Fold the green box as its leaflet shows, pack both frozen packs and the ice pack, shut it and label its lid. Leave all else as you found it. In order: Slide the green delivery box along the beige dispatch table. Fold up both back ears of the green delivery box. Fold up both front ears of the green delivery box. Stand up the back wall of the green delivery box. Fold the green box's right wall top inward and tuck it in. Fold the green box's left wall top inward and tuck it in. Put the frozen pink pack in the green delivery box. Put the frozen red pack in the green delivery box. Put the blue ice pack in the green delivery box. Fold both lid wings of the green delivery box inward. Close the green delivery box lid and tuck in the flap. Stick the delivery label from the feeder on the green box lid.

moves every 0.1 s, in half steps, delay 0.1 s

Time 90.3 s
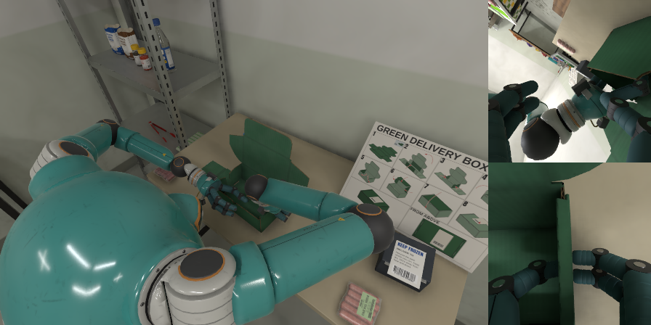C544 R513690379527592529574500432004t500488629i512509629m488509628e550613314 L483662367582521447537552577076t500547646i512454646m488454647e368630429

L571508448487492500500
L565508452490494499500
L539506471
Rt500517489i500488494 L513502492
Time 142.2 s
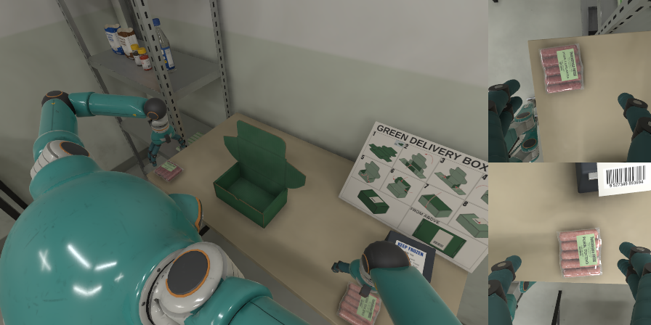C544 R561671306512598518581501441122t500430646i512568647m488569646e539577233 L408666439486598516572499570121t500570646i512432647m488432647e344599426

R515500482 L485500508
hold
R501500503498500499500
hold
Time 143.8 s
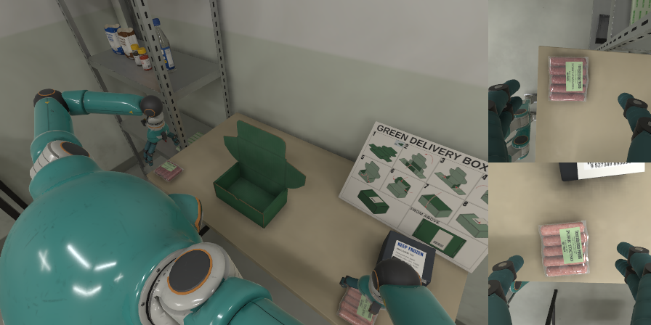C544 R563679301513598517581500441114t500434646i512564647m488565647e539577233 L405666440484598513564500577121t500570646i512432647m488432647e341596424

R491562501t500502500i500495500m500495500
R496550501t500502500i500495500m500495500
R498530499t500503500i500495500m500495500
R500512500t500503500i500495500m500495500
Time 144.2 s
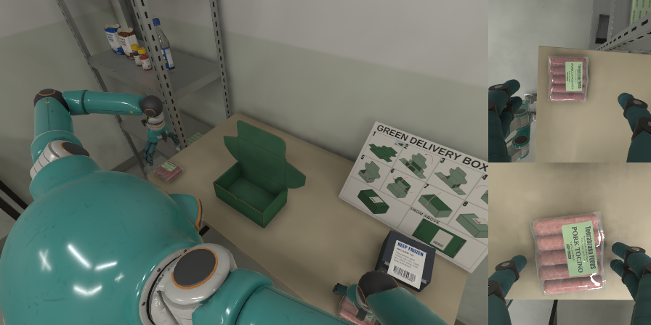C544 R561693302513598516579500439105t500437646i512559647m488559647e546579243 L405666440484598513564500577121t500570646i512432647m488432647e341596424

Rt500503500i500495500m500494501
Rt500504500i500495500m500493501
Rt500504500i500495500m500493501
Rt500504500i500495500m500493501
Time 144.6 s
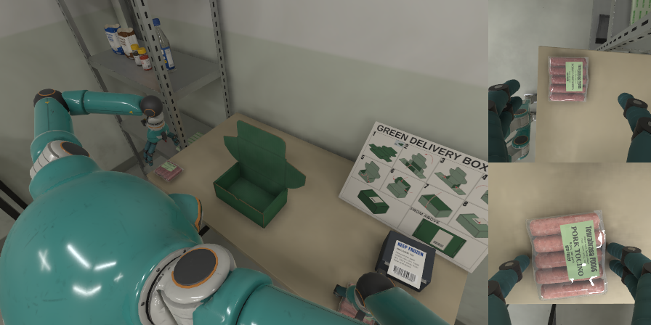C544 R561694302514598516579498439097t500441646i512553647m488558646e547580244 L404666440484598513564500577121t500570646i512432647m488432647e341596424

Rt500504500i500495500
Ri500495500
Rt500504500i500501500m500493501
Rt500504500i500502500m500497501
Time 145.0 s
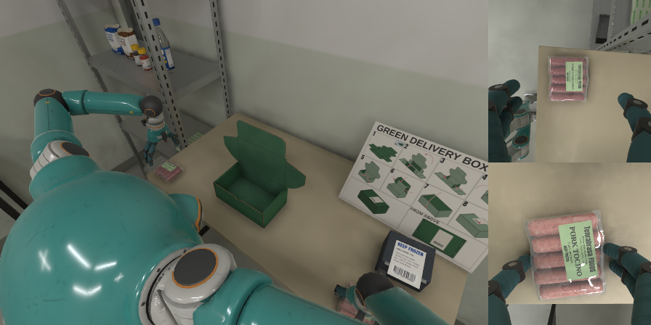C544 R561694302514598516579498439091t500445646i512548646m488557646e547580244 L405666440484598513564500577121t500570646i512432647m488432647e341596424

Rt500502500i500497500m500495501
Rt500511501i500489500m500488502
Rt500519499i500482499m500481501
Rt500523499i500481499m500478501
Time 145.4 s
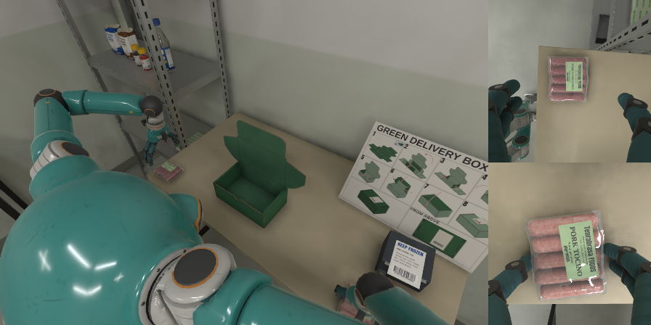C544 R561694302514598516579498439087t500448646i512547647m488557646e547580244 L404666440484598513564500577121t500570646i512432647m488432647e341596424

Rt500522498i500479498m500478500
Rt500521498i500476498m500482501
Ri500475497m500483500
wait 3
R497490503
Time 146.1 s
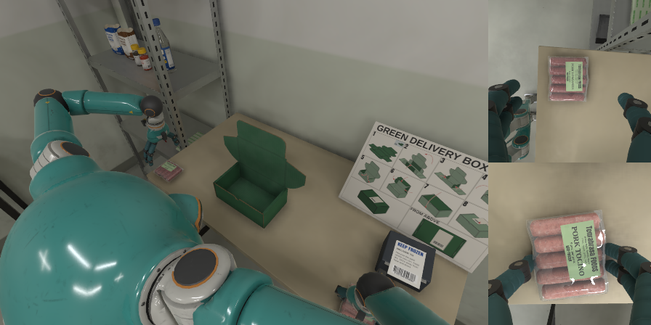C544 R561694302514598515579498439082t500451646i512548647m488551646e547580244 L405666440484598513564500577121t500570646i512432647m488432647e341596424

R497474503
R499446502t500522497m500486500
R499426497
R498416499
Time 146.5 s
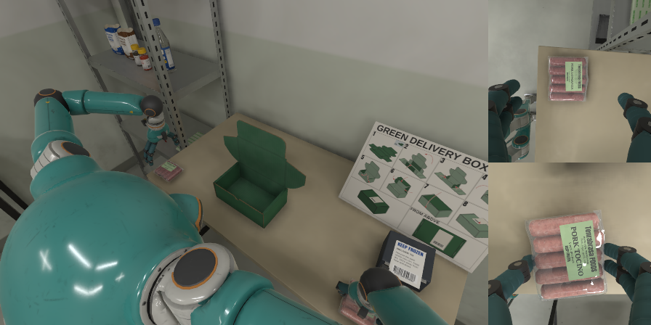C544 R561686302513598516579499439081t500450646i512547646m488549646e544578240 L405666441484598513564500577121t500570646i512432647m488432647e341596424

R498422499
R500454500
R500486500
hold
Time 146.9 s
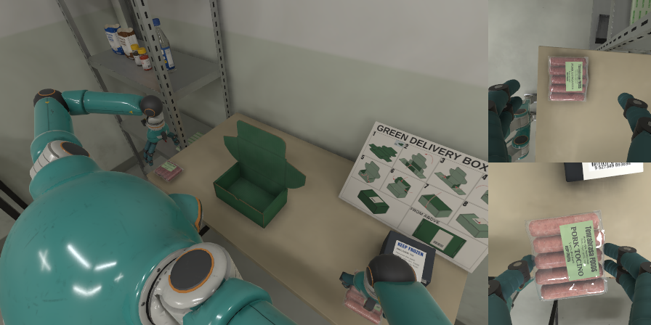C544 R560673302513598516580500439081t500450645i512547646m488549646e537577230 L405666440484598513564500577121t500570646i512432647m488432647e341596424

hold
R488464517
R470436538
R447454569500502500500
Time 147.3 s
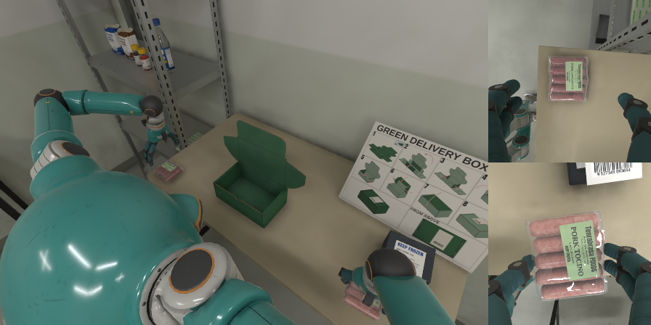C544 R558666306513598517579500439081t500450645i512547646m488549646e536576230 L405666440484598513564500577121t500570646i512432647m488432647e341596424

R431488593
R424504605
R422506606
R420506604
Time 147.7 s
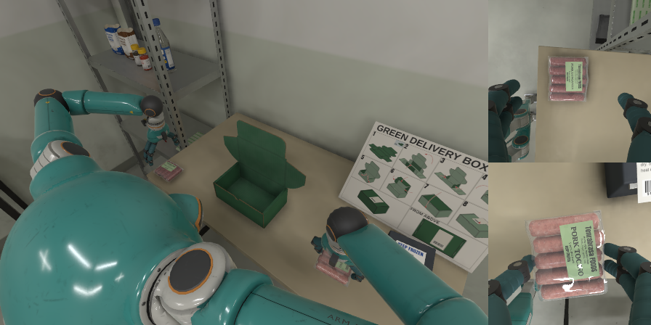C544 R544665324514598516579499439081t500450645i512547646m488549646e546575244 L405666440484598513564500577121t500570646i512432647m488432647e341596424

R420504604501502503500e540498649
R420504604e523498656
R420506604e511506654
R420506604e495510652
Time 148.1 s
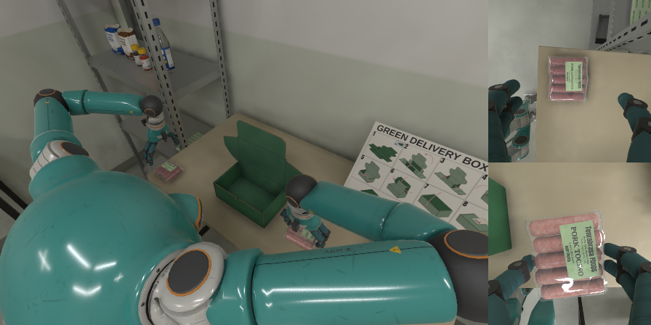C544 R527666347513598516578500438081t500450645i512547646m488549646e555575276 L405666441484598513564500577121t500570646i512432647m488432647e341596423

R421506602e480512647
R422500605502502501500e466510636
R421506602e456514629
R420506604e446516621
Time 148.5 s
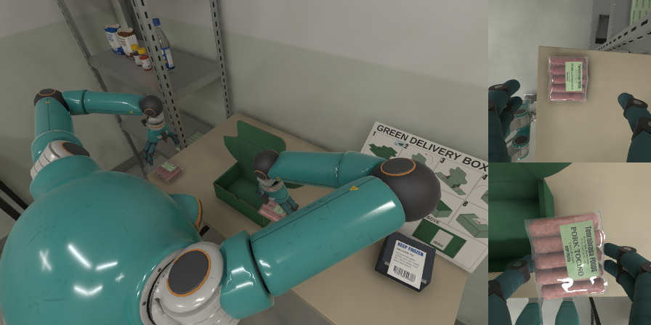C544 R510667369513598516578500437081t500450645i512547646m488549646e552577308 L405666440484598513564500577121t500570646i512432647m488432647e341596424

R420504604e437518612
R423504603e430520601
R427502596
R453502558
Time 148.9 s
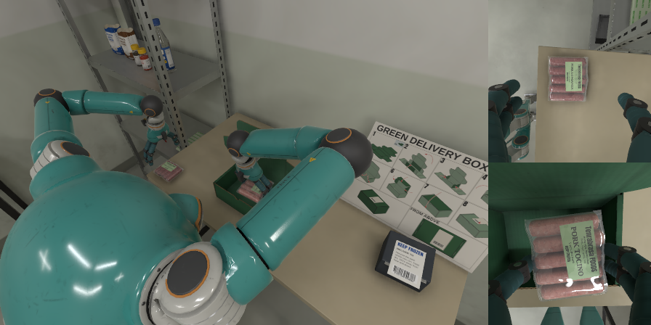C544 R493668392513598516578500437081t500450645i512547646m488549646e538581333 L405666441484598513564500577121t500570646i512432647m488432647e341596424

hold
R502500501502502501500
hold
hold
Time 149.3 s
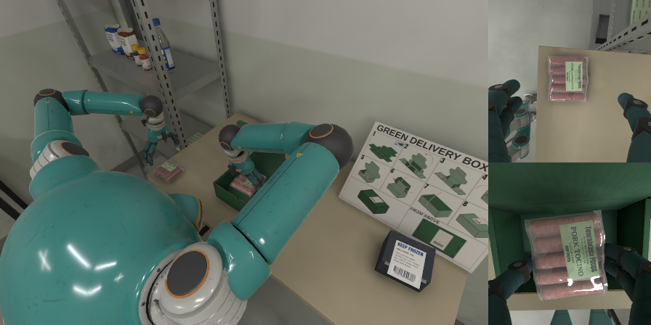C544 R489669396513598516577500436081t500450645i512547646m488549646e532583340 L405666440484598513564500577121t500570646i512432647m488432647e341596424

R506524506
R513548513
R509564510
R503568505
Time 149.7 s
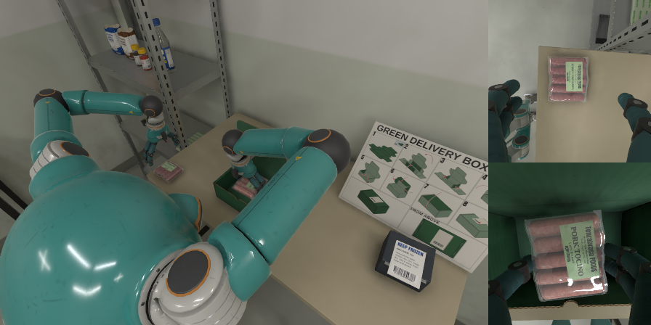C544 R490676398513598516577500436081t500450645i512547646m488549646e532587341 L405666440484598513564500577121t500570646i512432647m488432647e341596424

R500568500
R500562500
R500550500
R500538500
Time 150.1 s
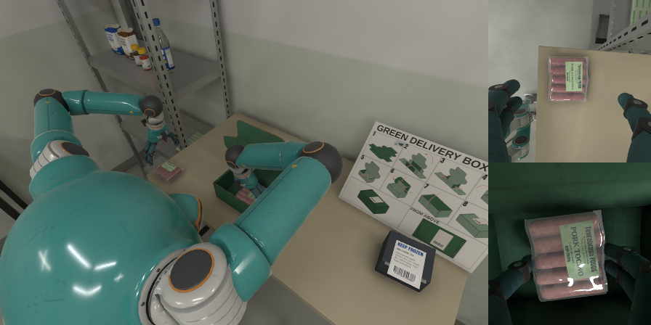C544 R491690398513598516577500436081t500450645i512547646m488549646e531596343 L405666440484598513564500577121t500570646i512432647m488432647e341596424

R501520498
hold
R500506500500500500500
hold
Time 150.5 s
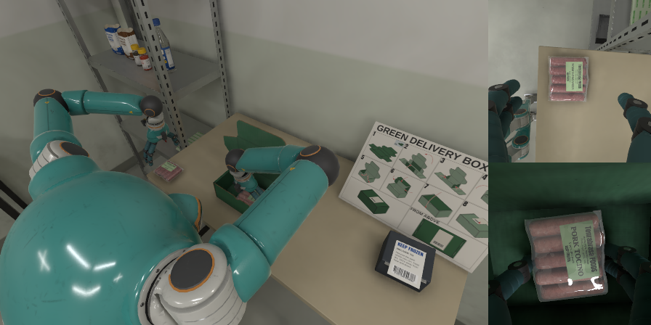C544 R490693398514598516577499436081t500450645i512547646m488549646e530599343 L404666440484598513564500577121t500570646i512432647m488432647e341596423

R501506498t500517499i500482499m500490500
Rt500506500i500494500m500497500 L500500500
Rt500499500i500501500m500501500 L500502500
R501504498t500498500i500502500m500502500 L500504500
R501496498t500498500i500503500m500504501 L502504501
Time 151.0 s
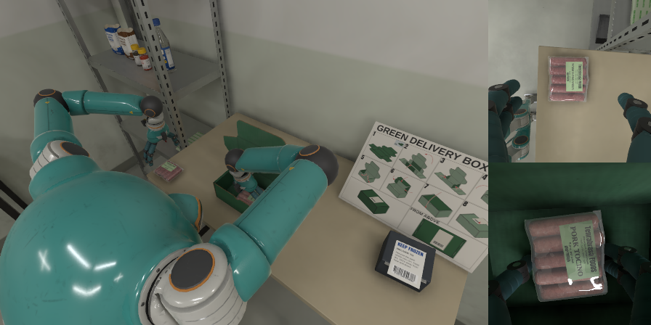C544 R490693398514598516577499436084t500448645i512548646m488550645e530599344 L404666440484598513564500577121t500570646i512432647m488432647e341596424

R499460496t500497500i500504500m500505501e508466494 L502504501
R497418495t500494500i500507500m500507501 L500504500
R497396490t500496500m500503500 L500504500
R505400480m500501500
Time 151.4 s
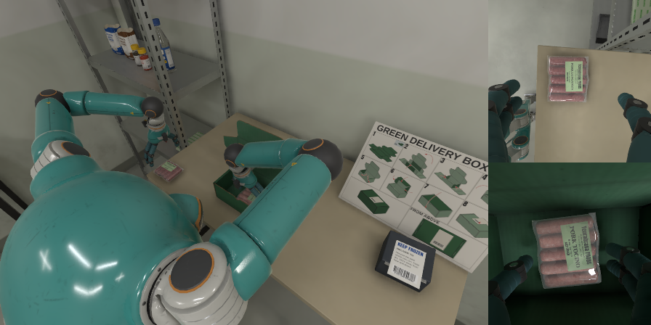C544 R490684398514598516577500436093t500444645i512553646m488555646e531593343 L405667440484598513564500577121t500570646i512432647m488432647e341597424

R539428458 L500504500
R576460433 L500504500
R596484416e570472401 L501506498
R599494413e564478393
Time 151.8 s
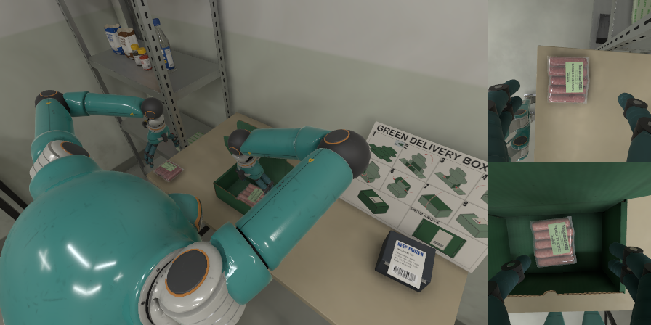C544 R498668389514598516577500436097t500443645i512556646m488556646e540582331 L404668441484598513564500577121t500570646i512432647m488432647e341597424

R601498414e556484384 L500504500
R602498412e546490376 L499504502
R602498412e535490372 L500504500
R602500412e524492373 L501506498
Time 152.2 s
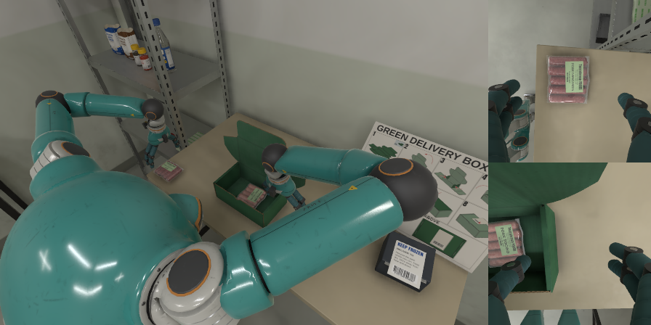C544 R520667370513598516577500436097t500443645i512556646m488556646e553578306 L405669441484598513564500577121t500570646i512432647m488432647e341598424

R602500412e513494374 L500506500
R595498418e503498387 L500504500
R559496450e497496429
R520500484
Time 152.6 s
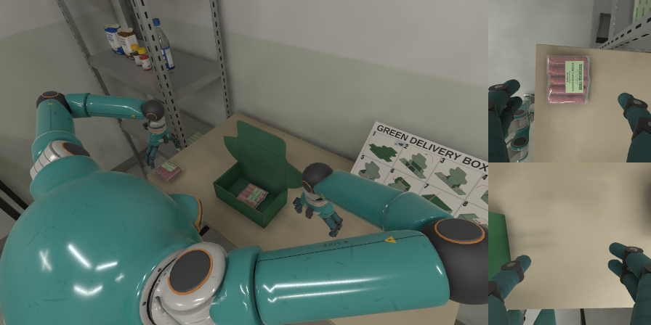C544 R542667352513598516577500436097t500443645i512556646m488556646e556576278 L405670440484598513564500577121t500570646i512432647m488432647e341599424

hold
hold
R500500500 L500500500
hold
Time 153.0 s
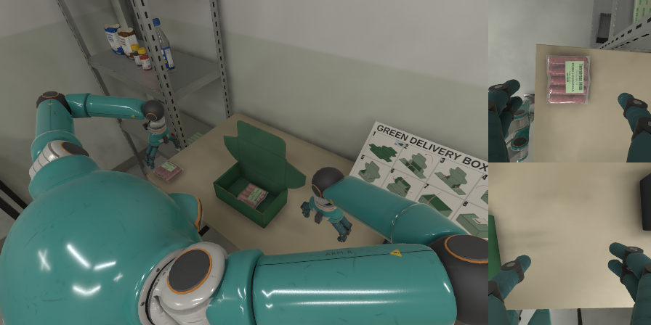C544 R544667350513598516577500436097t500443645i512556646m488556646e556576276 L405670440484598513564500577121t500570646i512432647m488432647e341599424

hold
hold
L500500500
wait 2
L496536501500498500500t500495500i500505500m500505500
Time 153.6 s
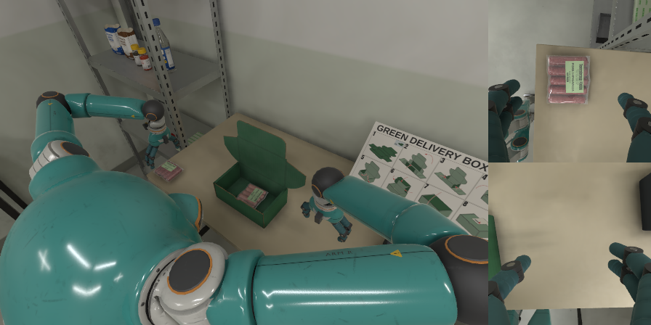C544 R544667349513598516577500436097t500443645i512556646m488556646e556576275 L405670440484598513564500577121t500570646i512432647m488432647e341599424

L491572501500496500500e501526503
L492584499500496500500t500496500i500505500m500504500
L496572501500496500500t500497500i500505500m500504500
L497560501i500505500m500504500
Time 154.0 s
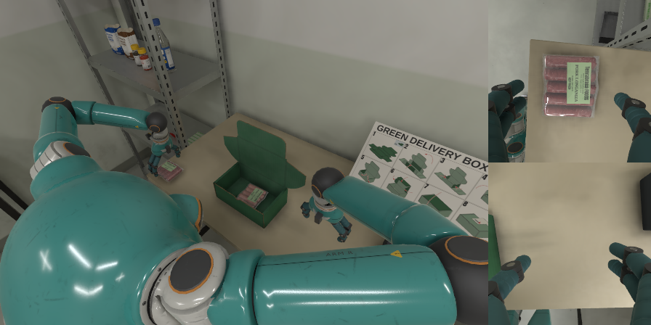C544 R544667350513598516577500436097t500443645i512556646m488556646e556577275 L403684440484598513562500579110t500565646i512437647m488437647e342604424

L498550499t500498500i500505500m500504500
L499530497t500497500i500505500m500504500
L500512500t500497500i500505500m500504500
Lt500497499i500505500m500505500
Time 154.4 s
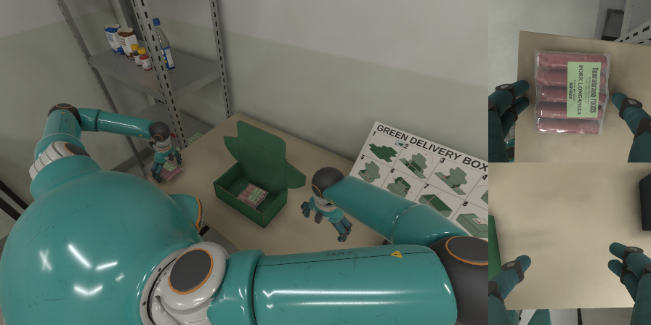C544 R544667349513598516577500436097t500443645i512556646m488556646e556577275 L403692440484598512561500579102t500561646i512444647m488441646e343610424

Lt500497499i500505500m500506500
Lt500496500i500505500m500506501
Lt500496500i500505500m500507501
Lt500496500i500505500
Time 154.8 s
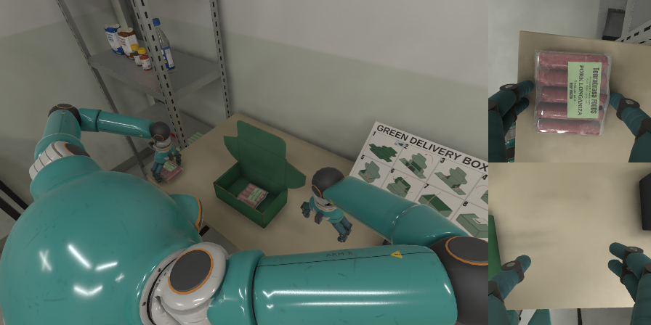C544 R544667349513598516577500436097t500443645i512556646m488556646e556577275 L403693440483598512561501579095t500557645i512449647m488441646e343610424

Lt500497500i500505500
Lt500497500i500501500m500507501
Lt500497500
Lt500502500i500499500
Lt500501500i500501500m500503501
Lt500491501i500508500m500510502
Lt500481500i500515500m500517502
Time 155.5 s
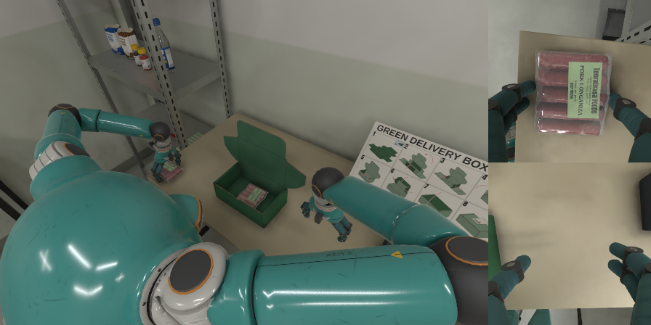C544 R544667349513598516577500436097t500443645i512556646m488556646e556577275 L403693440483598512561501579091t500555645i512452647m488442646e343610424

Lt500475499i500519499m500523501
Lt500478498i500520498
Li500525497m500517500
Lt500480498i500527497
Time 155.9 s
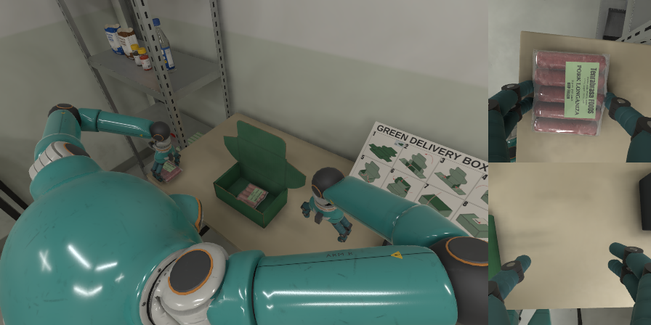C544 R544667349513598516577500436097t500443645i512556646m488556646e556577275 L403693440483598511561502579081t500548646i512451647m488449646e343610424

hold
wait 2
L501490503
L501472503
L502446501m500512500
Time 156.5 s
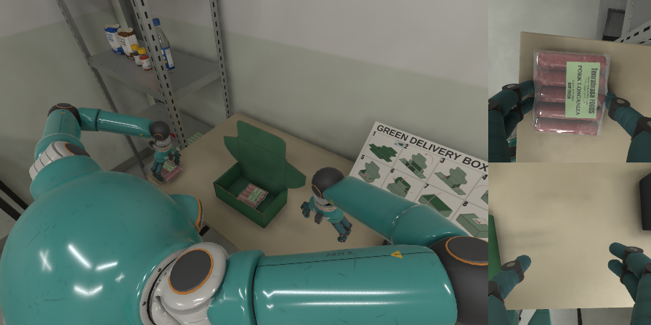C544 R544667349513598516577500436097t500443645i512556646m488556646e556577275 L403691440483598512561501579081t500549646i512452647m488451647e343610424

L502424501
L500416500
L500424500
L500454500
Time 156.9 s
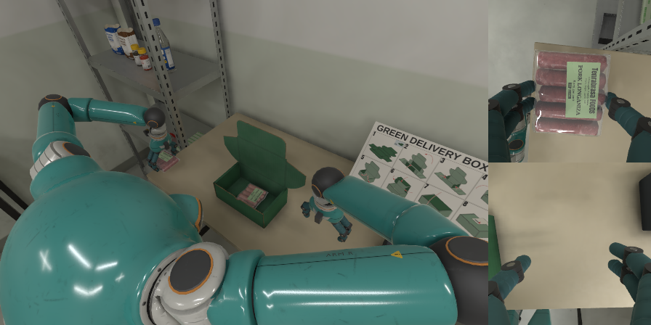C544 R544667349513598516577500436097t500443645i512556646m488556646e556577275 L403676440484598513561500579081t500549646i512452647m488451647e341601424

L500484500
hold
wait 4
L499500502
hold
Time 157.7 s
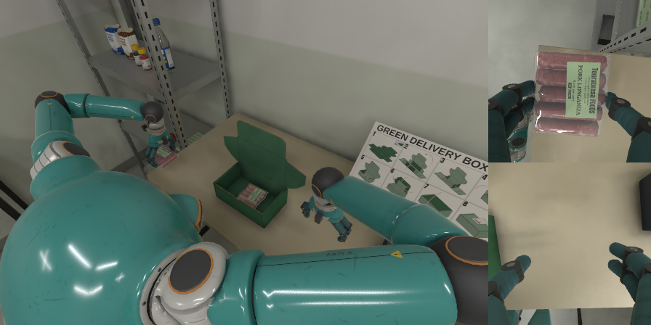C544 R544667349513598516577500436097t500443645i512556646m488556646e556577275 L403672440484598513561500579081t500549646i512452647m488451647e340598423

L500500500
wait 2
L518466491500508500500
L540438482500520500500
L570452467500538500500
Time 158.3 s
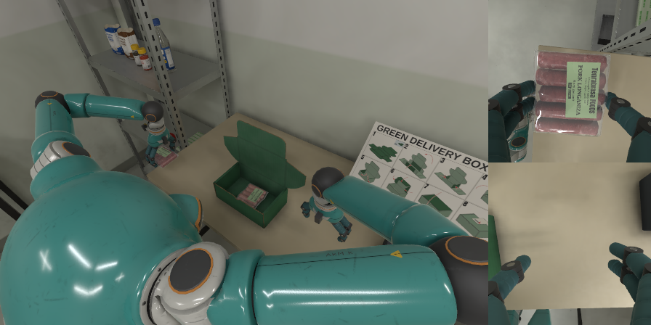C544 R544667350513598516577500436097t500443645i512556646m488556646e556577275 L406667440484598513565500576081t500549646i512452647m488451647e342597425

L595488452498550499500e572542537
L605504445500556500500
L607506446500558500500
L607508446500558500500
